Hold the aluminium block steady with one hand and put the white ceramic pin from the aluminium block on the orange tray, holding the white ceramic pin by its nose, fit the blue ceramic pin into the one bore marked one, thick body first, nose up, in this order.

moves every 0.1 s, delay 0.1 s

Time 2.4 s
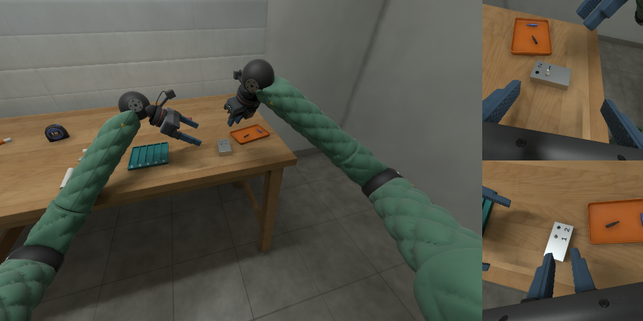C539 R496583412466584543577499564022e612607355 L464592407578559521525502403110e367632308

R499499499 L498499499
R500499500 L499500500500500500500
hold
R501498499 L500499500
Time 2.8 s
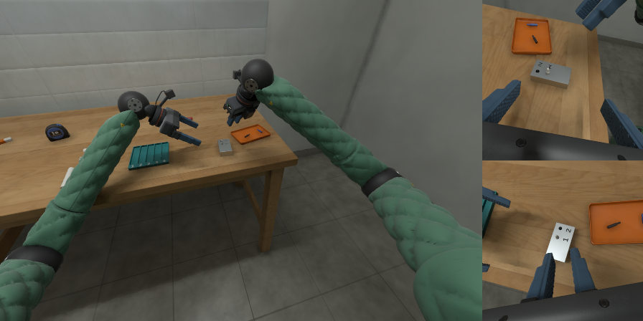C539 R496583412466584543577499564022e612607355 L465592407578559522525503403110e367632308

hold
L499498498
R499499500 L500497495
L500495493
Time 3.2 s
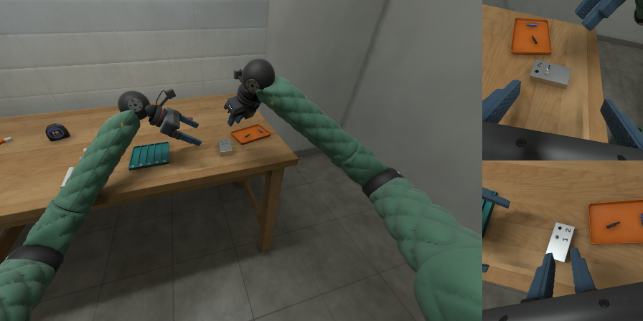C539 R497583412466584543577499563022e613607355 L465592406578559521524503403110e368632308

L500494492
R500497497
L501497497
hold
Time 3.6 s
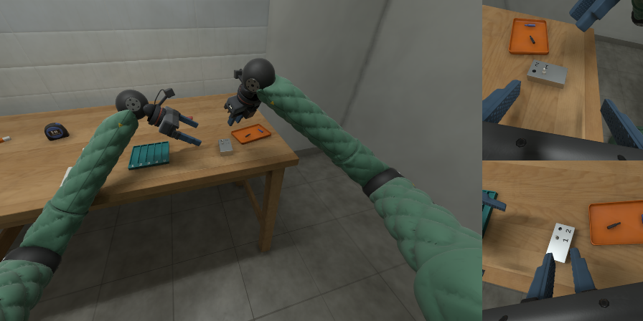C539 R497583411467584543577498564022e614606354 L466591403578559521525503403110e368631306

hold
R500498500 L500498499
R500494500e498497500 L500493499e503496501
R500486499e498489500 L500485499e503488501
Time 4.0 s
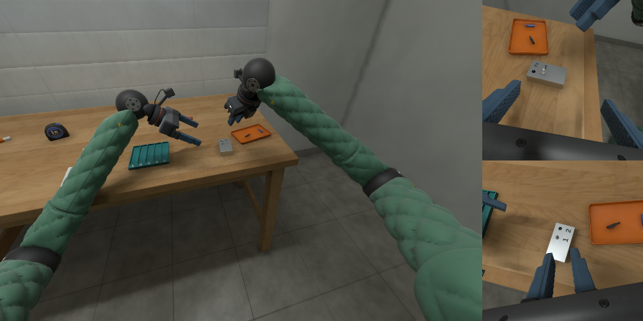C539 R497583411467584543577498564022e614606354 L466591403578559521525503403110e367632306

R501479498e498482500 L501479499e502481502
R501476498e498480500 L501477498e502479502
R500479499e498482500 L501480499e503482501
R500486500e498488499 L500485500e503487501
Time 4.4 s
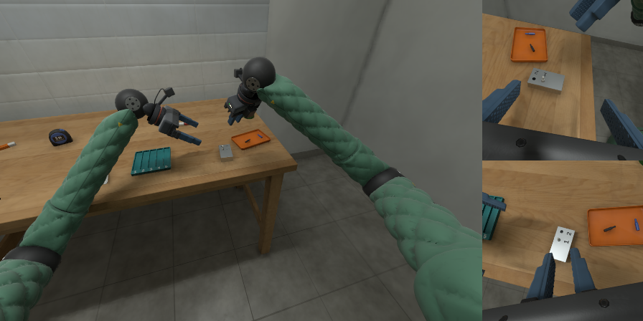C539 R497582411467584543577498564022e614607354 L466590403578559521525503403110e367632306

hold
hold
R500498499 L501499499
hold
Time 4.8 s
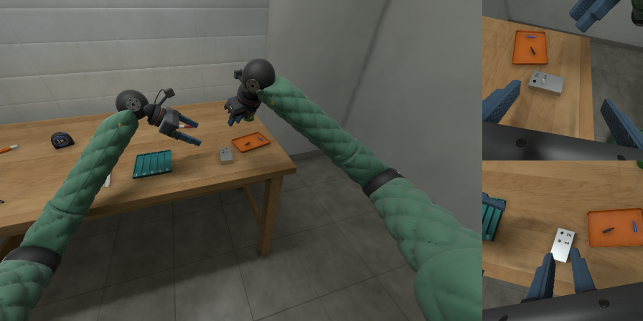C539 R497583411467584543577498563022e614606354 L466591403578559521525503403110e368631306

hold
Le498497501
R501498499 Le486485500
Le477475499
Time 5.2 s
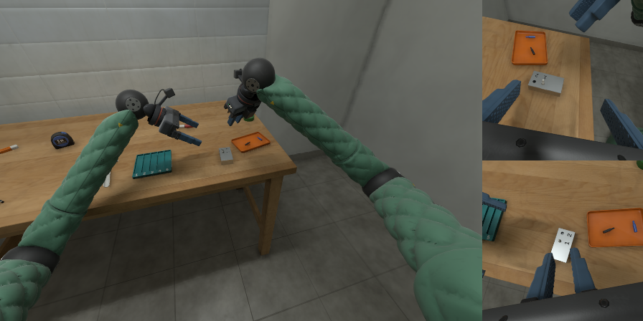C539 R497583411466584543577498563022e614606354 L466591403578559522525503403110e367631306

Le474470499
Le476471499
Le478470500
Le480470500
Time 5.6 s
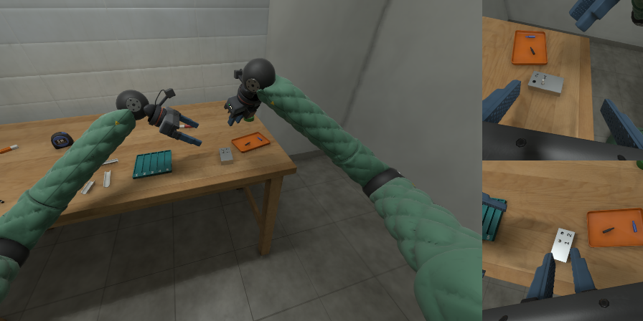C539 R497583411467584543577498563022e614606354 L466591403578559521525503403110e355618305

Le482470500
Le484470501
Le486471501
Le488470502
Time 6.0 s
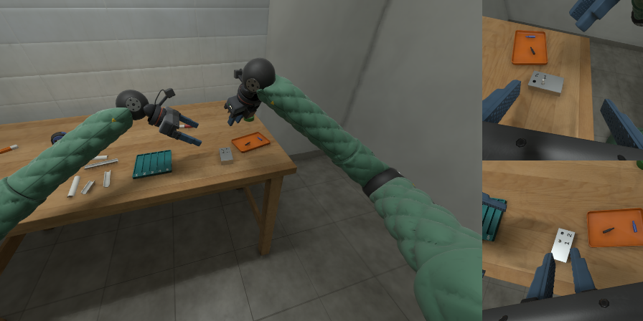C539 R497583411467584543577498564022e614606354 L466591403578559522525503403110e346604304

Le489470502
Le490470502
Le492472502
Le494473503
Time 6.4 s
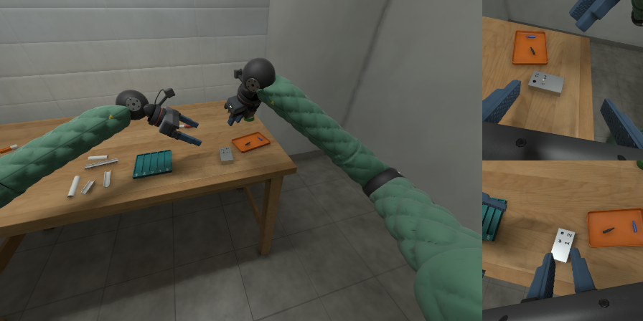C539 R497583411467584543577498563022e614606354 L466591403578559522525503403110e339590303

Le495473503
Le497479503
hold
R501499499
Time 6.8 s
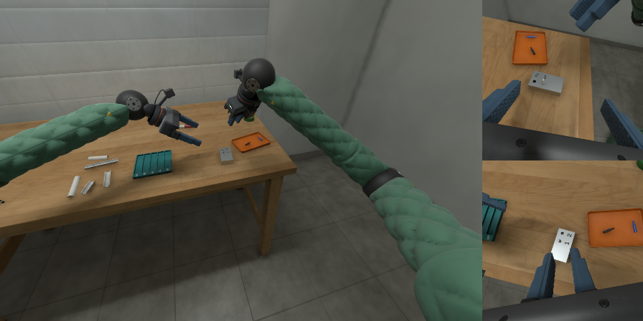C539 R497583411467584543577498563022e614606354 L466591403578558522525503403110e335577303

L501499499
hold
hold
R497508501498501499500 L504506505499501501500
R493520503496501498500 L507515512499501502500
